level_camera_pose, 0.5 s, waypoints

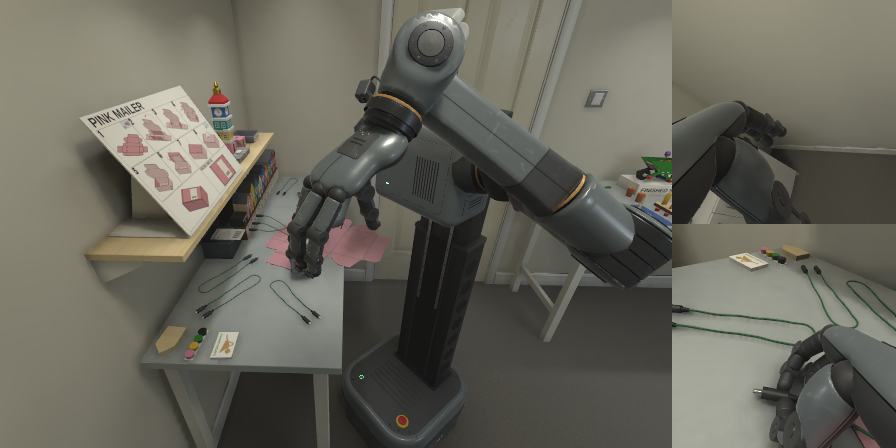R -107 739 894, 25 89 -39, -91 8 -41, 0, tips 17 33 107, 25 55 108, 6 44 69, -13 40 61. L 3 220 342, 0 100 0, 79 0 61, 96, tips 17 13 122, 29 -106 123, 6 -107 125, -18 -107 121. Base. Camera 743, 0 51 86, 100 0 0
R473685474525589461409508459000t500500500i500500500m500500500r500500500 L501555336500600500579500561096t500500500i500500500m500500500r500500500 B500500500

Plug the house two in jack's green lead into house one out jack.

R473682474525589461409508459000t501501500i500498500m500500499r500501500
